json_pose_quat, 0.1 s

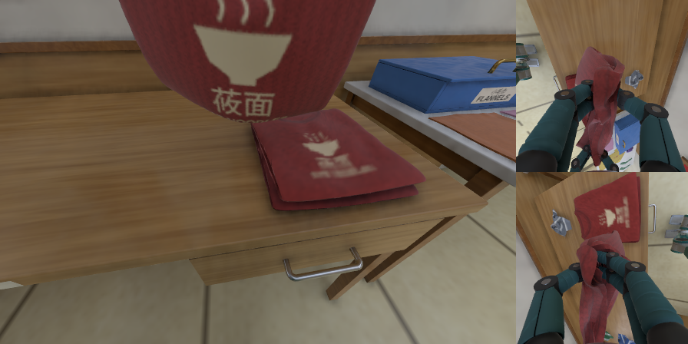R 395 -92 1195, 42 0 -91, -91 -1 -42, 0, tips 0 -20 143, 12 -4 145, -12 -6 143. L 401 88 1223, 42 0 -91, 91 -1 42, 3, tips 0 20 144, 12 -1 146, -12 0 145. Base. Head 0 42. Camera 192 -1 1051, 74 0 -67, 0 -100 0
{"right": {"position": [0.395, -0.092, 1.195], "rotation": [0.150, -0.694, 0.687, -0.155], "gripper": 0.000, "thumb": [0.000, -0.020, 0.143], "index": [0.012, -0.004, 0.145], "middle": [-0.012, -0.006, 0.143]}, "left": {"position": [0.401, 0.088, 1.223], "rotation": [0.150, 0.695, 0.687, 0.151], "gripper": 0.003, "thumb": [0.000, 0.020, 0.144], "index": [0.012, -0.001, 0.146], "middle": [-0.012, 0.000, 0.145]}, "base": [0.000, 0.000, 0.000], "head": [-0.001, 0.733]}

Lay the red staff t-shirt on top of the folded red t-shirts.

{"right": {"thumb": [0.000, 0.001, 0.134], "index": [0.012, -0.019, 0.135], "middle": [-0.012, -0.019, 0.135]}, "left": {"position": [0.401, 0.089, 1.224], "rotation": [0.151, 0.694, 0.688, 0.151], "gripper": 0.000, "thumb": [0.000, -0.004, 0.133], "index": [0.012, 0.018, 0.135], "middle": [-0.012, 0.018, 0.135]}, "base": [0.007, -0.030, 0.021]}
